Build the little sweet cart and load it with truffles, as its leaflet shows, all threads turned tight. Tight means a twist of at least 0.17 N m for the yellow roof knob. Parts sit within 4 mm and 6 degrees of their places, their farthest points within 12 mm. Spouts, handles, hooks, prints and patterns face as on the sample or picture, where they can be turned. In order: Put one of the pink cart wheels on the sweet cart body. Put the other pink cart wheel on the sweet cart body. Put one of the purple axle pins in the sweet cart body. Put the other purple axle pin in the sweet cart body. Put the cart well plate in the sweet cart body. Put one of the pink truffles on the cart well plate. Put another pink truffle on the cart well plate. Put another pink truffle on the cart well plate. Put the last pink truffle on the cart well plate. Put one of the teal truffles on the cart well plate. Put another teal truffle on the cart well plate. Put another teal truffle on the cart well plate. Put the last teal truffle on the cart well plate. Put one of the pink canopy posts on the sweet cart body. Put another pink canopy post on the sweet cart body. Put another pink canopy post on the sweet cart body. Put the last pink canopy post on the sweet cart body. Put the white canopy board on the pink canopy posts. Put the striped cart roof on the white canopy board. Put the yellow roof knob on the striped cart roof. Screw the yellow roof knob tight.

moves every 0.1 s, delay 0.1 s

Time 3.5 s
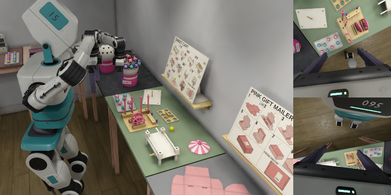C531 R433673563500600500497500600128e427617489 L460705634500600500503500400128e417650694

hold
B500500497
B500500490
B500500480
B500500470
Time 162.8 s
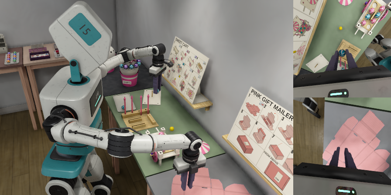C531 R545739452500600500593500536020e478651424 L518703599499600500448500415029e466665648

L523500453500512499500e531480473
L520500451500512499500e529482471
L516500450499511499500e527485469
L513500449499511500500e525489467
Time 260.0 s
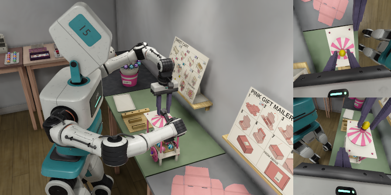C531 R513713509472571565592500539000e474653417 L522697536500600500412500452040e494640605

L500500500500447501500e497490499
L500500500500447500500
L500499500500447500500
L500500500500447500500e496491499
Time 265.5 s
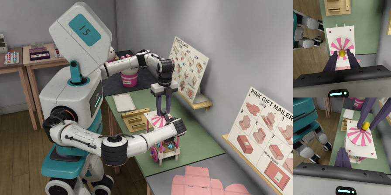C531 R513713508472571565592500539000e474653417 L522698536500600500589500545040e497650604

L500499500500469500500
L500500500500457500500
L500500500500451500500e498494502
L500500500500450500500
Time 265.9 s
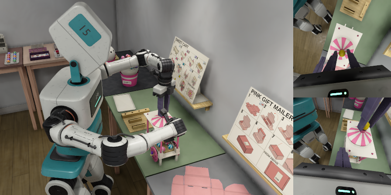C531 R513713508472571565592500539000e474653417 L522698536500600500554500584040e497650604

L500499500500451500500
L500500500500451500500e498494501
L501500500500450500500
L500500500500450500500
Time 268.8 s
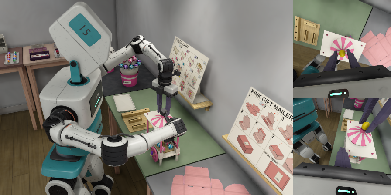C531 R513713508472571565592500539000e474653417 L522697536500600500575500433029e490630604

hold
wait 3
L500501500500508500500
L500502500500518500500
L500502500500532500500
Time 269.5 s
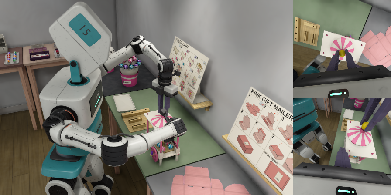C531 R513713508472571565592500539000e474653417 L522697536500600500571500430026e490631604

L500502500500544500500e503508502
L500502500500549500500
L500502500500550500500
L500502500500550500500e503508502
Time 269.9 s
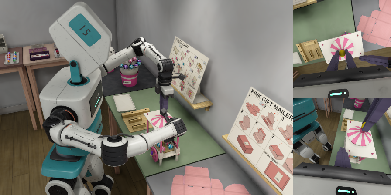C531 R512713508472571565592500539000e474653417 L522698536500600500519500402026e492634605

L500502500500550500500
L500502501500550500500
L500502501500550501500e503508501
L500502501500550500500
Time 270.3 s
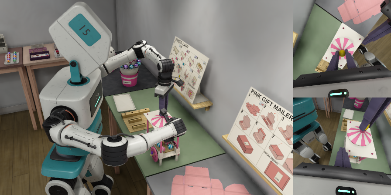C531 R513712508473571565592500539000e474653417 L522698536500600500446500416026e493638605

L500502501500550500500
L500502501500550500500e502507500
L500502501500551500500
L501502501500551500500
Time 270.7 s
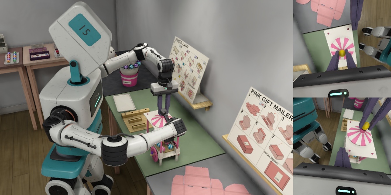C531 R512713508472571565592500539000e474653417 L522698536500600500403500476026e495641605

L501502501500550500500e502507501
L501502500500550500500
L500502500500550500500
L501502500500550500500e501505501
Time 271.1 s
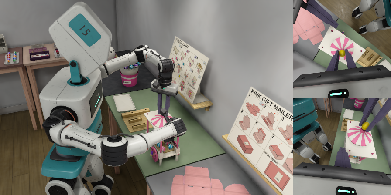C531 R512712508473571565592500539000e474653417 L522698536500600500414500550026e496644605

L501502501500550500500
L501502501500550500500
L501502500500550500500
L501502500500550500500e501505501
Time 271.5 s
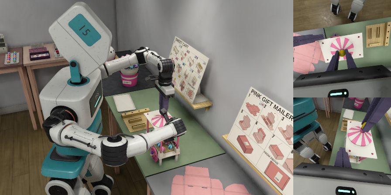C531 R512712508473571565592500539000e474653417 L522698536500600500472500596026e496647605

L501502500500551500500
L500502500500550500500
L500502500499550500500e501505500
L501502501499550500500
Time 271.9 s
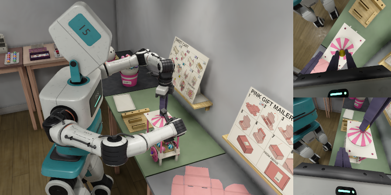C531 R512712508473571565592500539000e474653417 L522698536500600500546500589026e497649604

L501502500500547500514
L500502500500529500500
L500501500500510500500
hold
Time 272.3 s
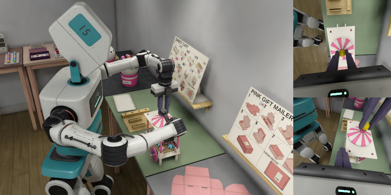C531 R512712508472571565592500539000e474653417 L522698536500600500590500544026e498651604

hold
hold
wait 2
L500499500500492500500
L500499500500482500500
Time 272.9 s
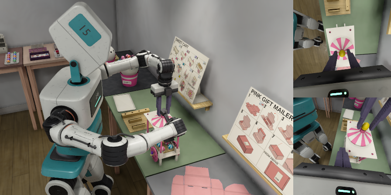C531 R513712508472571565592500539000e474653417 L522698536500600500590500544040e498651604

L500499500500467500500e498494502
L500500500500454500500
L500500500500448500500
L500500500500446500500e498494502
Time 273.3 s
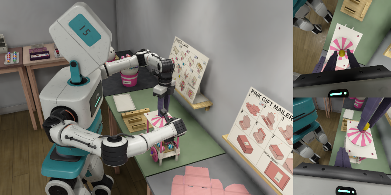C531 R513713508472571565592500539000e474653417 L522698536500600500552500585040e497649604

L500500500500446500500
L500500500500447500500
L500500500500447500500e498493501
L500500500500447500500
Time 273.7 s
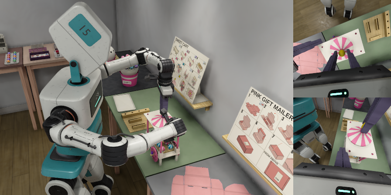C531 R513712508472571565592500539000e474653417 L522698536500600500473500596040e497647604

L500500500500447500500
L500500500500446500500e498493500
L500500500500446500500
L500500500500447500500e497492501
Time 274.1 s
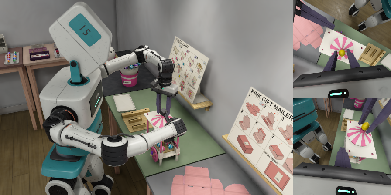C531 R513713508472571565592500539000e474653417 L522698536500600500411500546040e496644605

L500500500500447500500
L500499500500447501500
L500500500500447501500e497492500
L500500500500446500500
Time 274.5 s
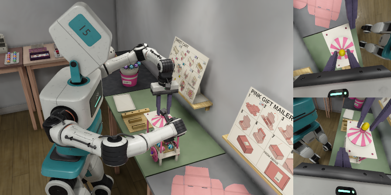C531 R513713508472571565592500539000e474653417 L522698536500600500406500467040e495641605

L500500500500446500500
L500500500500447500500e497491500
L500500501500447500500
L500500500500447500500
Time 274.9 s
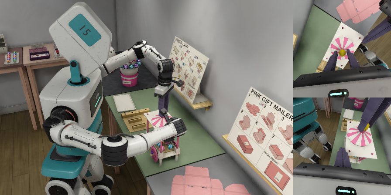C531 R513712509472571565592500539000e474653417 L522698536500600500460500408040e493637605

L500500500500446501500e496490498
L500500500500446501500
L500499500500447500500
L500500500500451500500e496491499
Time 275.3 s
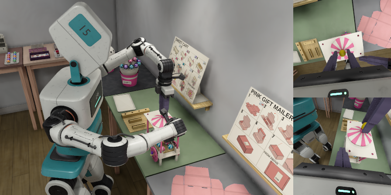C531 R513713508472571565592500539000e474653417 L522698536500600500540500408040e492633605

L500500500500470500500
L500500500500490500500
hold
L500501500500500500460
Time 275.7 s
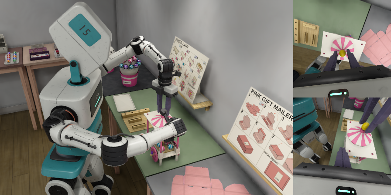C531 R513713508472571565592500539000e474653417 L522698536500600500571500429040e491631604

hold
hold
hold
hold
hold
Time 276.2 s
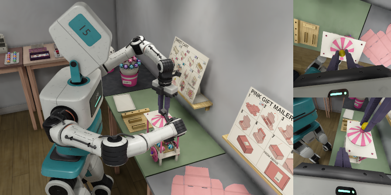C531 R513713508472571565592500539000e474653417 L522698536500600500571500429025e491631604

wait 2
L500501500500508500500
L500501500500518500500
L500502500500533500500
L500502500500546500500e503508502
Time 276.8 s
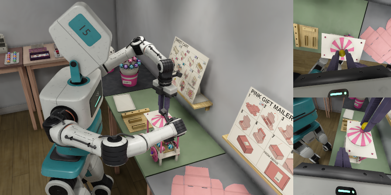C531 R513712508472571565592500539000e474653417 L522698536500600500561500421025e491632604

L500502500500552500500
L500502500500554500500
L500502500499554500500e503509502
L500502501499554500500
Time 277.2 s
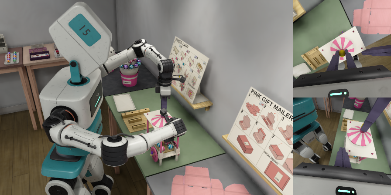C531 R513713508472571565592500539000e474653417 L522698536500600500490500400025e493636605

L500502501500554500500
L500502501500554500500e503508501
L500502501500554500500
L500502501500554500500
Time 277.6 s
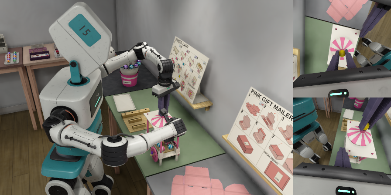C531 R513712508472571565592500539000e474653417 L522698536500600500421500439025e494639605

L500502501500554500500e502507501
L501502501500554500500
L501502501500553500500
L501502501500553500500e502508501
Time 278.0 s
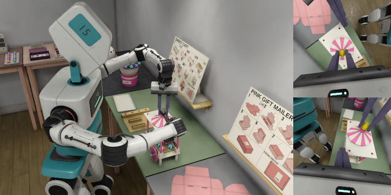C531 R512712508473571565592500539000e474653417 L522698536500600500401500517025e495643605

L501502501500554500500
L501502501500554500500e501506501
L501502500499554500500
L501502500499554500500
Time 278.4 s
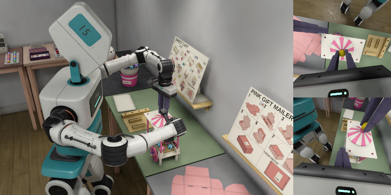C531 R512713508472571565592500539000e474653417 L522698536500600500444500583025e496646605

L501502500500554500500e501505501
L501502500500554499500
L501502500500554500500
L501502500500554500500
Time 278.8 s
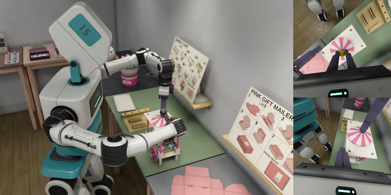C531 R512712508473571565592500539000e474653417 L522698536500600500523500597025e497648604

L501502500499554500500e501504500
L500502500499550500515
L500501500500531500500
L500501500500511500500
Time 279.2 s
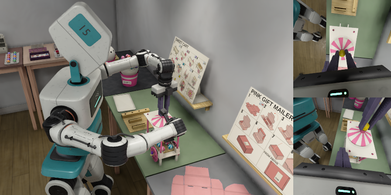C531 R512712508473571565592500539000e474653417 L522698536500600500586500552025e497650604

hold
hold
hold
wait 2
L500499500500492500500
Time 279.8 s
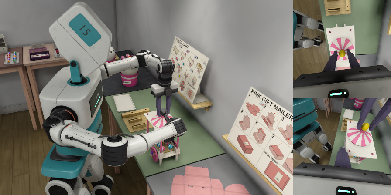C531 R513713508472571565592500539000e474653417 L522699536500600500590500543040e498651604

L500499500500482500500
L500499500500467500500
L500499500500454500500e498494502
L500500500500448500500
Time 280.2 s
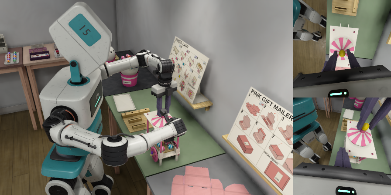C531 R513713508472571565592500539000e474653417 L522698536500600500574500567040e497650604

L500500500500446500500
L501500500500446500500e498493501
L501500500500447500500
L500500500500447500500
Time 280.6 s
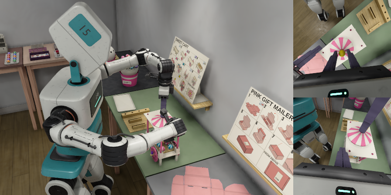C531 R513713508472571565592500539000e474653417 L522698536500600500502500600040e497648605

L500500500500446500500e498493501
L500500501500446500500
L499500500500446500500
L499500500500447501500e498493500
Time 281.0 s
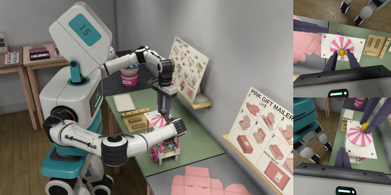C531 R513712508472571565592500539000e474653417 L522698536500600500428500570040e496645605

L500500500500447501500
L501500500500446500500
L500500500500446500500e497491500
L500500500500447500500
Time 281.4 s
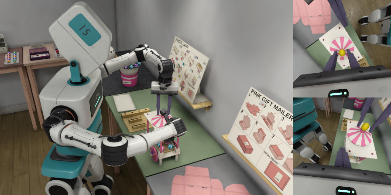C531 R513713508472571565592500539000e474653417 L522698536500600500400500495040e495642605

L500500500500447500500
L499500500500447500500e497492499
L500500500500446500500
L500500500500446501500e496490500
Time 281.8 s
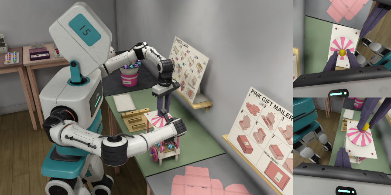C531 R513713508472571565592500539000e474653417 L522698536500600500435500424040e494639605

L500500500500447501500
L500499500500447500500
L500500500500450500500
L500500500500469500500e497493499
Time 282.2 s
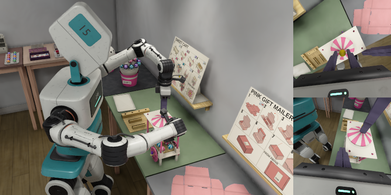C531 R513712508472571565592500539000e474653417 L522698536500600500512500401040e492635605

hold
L500500500500499500500
L500500500500500500460
hold
L500501500
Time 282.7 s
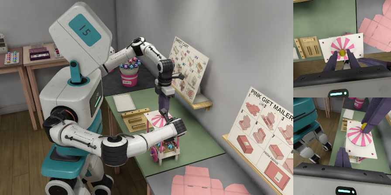C531 R513713508472571565592500539000e474653417 L522698536500600500539500408040e491633605

hold
hold
L500500500
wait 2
L500501500500508500500
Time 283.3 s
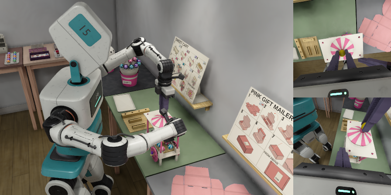C531 R513713508472571565592500539000e474653417 L522698536500600500538500408025e491633605

L500502500500518500500
L500502500500532500500
L500502500500545500500e503508501
L500502500500551500500
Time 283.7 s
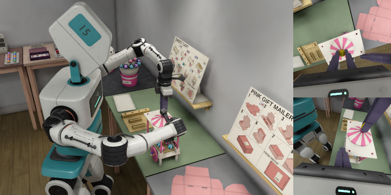C531 R512712508472571565592500539000e474653417 L522698536500600500512500401025e492635605

L500502500500552500500
L500502500500552500500e503508501
L500502500500553500500
L500502500500553500500
